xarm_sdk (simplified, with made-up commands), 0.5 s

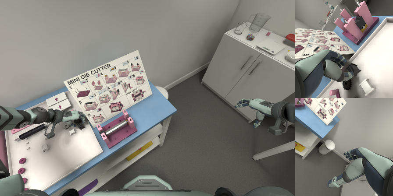R 389 -411 240, 2 -1 -100, 94 34 1, 81, tips 13 -10 103, 18 89 104, 4 90 105, -10 90 102. L 442 370 59, 1 1 -100, -56 83 0, 32, tips 12 -17 105, 18 -62 106, 3 -61 106, -11 -62 103. Base. Head 0 55. Camera 126 0 743, 58 0 -82, -1 -100 0
right.set_servo_cartesian([389.3, -411.2, 240.2, 179.2, 0.9, 109.9])
right.set_gripper_position(850)
right.move_thumb(13.0, -10.2, 103.0)
right.move_index(17.8, 89.3, 104.1)
right.move_middle(3.7, 89.6, 105.2)
right.move_ring(-10.2, 89.8, 102.3)
left.set_servo_cartesian([442.5, 370.1, 58.9, 179.7, 0.8, -145.7])
left.set_gripper_position(340)
left.move_thumb(12.4, -16.8, 104.8)
left.move_index(17.6, -61.8, 105.6)
left.move_middle(2.9, -61.5, 105.8)
left.move_ring(-10.9, -62.3, 102.6)
base.move(0.0, 0.0, 0.0)
head.move(-0.4, 54.7)

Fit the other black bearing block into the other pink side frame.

right.set_servo_cartesian([389.1, -411.3, 240.2, 179.2, 0.9, 109.9])
right.move_thumb(13.0, -10.3, 102.9)
right.move_index(17.8, 88.7, 104.1)
right.move_middle(3.8, 90.1, 104.5)
right.move_ring(-10.1, 89.7, 102.3)
left.set_servo_cartesian([442.6, 370.0, 31.5, 179.8, 0.9, -145.7])
left.move_thumb(12.2, -16.6, 104.8)
left.move_index(17.6, -61.9, 105.6)
left.move_middle(2.9, -61.6, 105.8)
